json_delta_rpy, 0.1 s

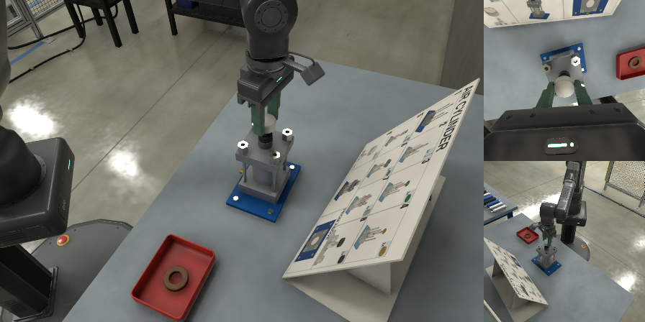R 640 -142 206, 0 0 -100, -75 -67 0, 39. Base. Camera 501 -616 660, 12 64 -76, 97 -23 -4

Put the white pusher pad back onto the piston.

{"arm": {"position": {"x": 0.2, "y": -0.1, "z": -1.6}, "grip": 0.50}}
